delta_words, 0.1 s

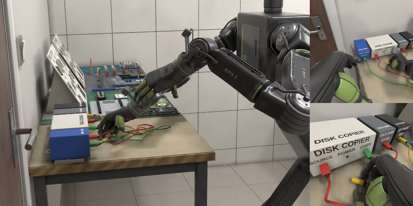R -178 509 1457, -34 86 -38, -77 -3 64, 12, tips 17 29 106, 17 68 108, 6 43 74, -10 40 66, -22 39 60. L -1 311 1281, -11 82 56, 98 0 19, 96, tips 15 12 123, 21 -106 124, 4 -106 125, -13 -107 122, -28 -104 102. Base. Camera 515, -1 25 97, 100 2 0

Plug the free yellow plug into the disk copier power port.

R left 2 down 10 near 3 tipnear 1 ccw 2 tipright 2 close 3t500500500i501494499m500500499r500500500l501500500 L left 1 down 1 tipaway 0 B500500500
